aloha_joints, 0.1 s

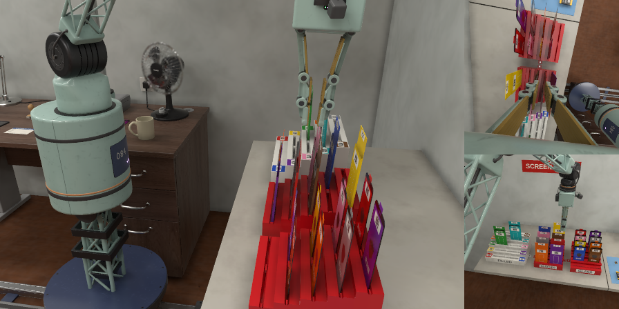R joints 27 36 85 0 62 62, 765 -383 301, -4 2 -100, -100 -1 4, 18. Torso joints 163. Base. Camera 731 -1137 535, -16 90 -40, 99 17 0
[0.479, 0.625, 1.483, -0.004, 1.077, 1.084, 0.10, 0.163, 0.000, 0.000, 0.000]

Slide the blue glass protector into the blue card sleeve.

[0.534, 0.660, 1.452, -0.020, 1.065, 1.038, 0.10, 0.163, 0.000, 0.000, 0.000]
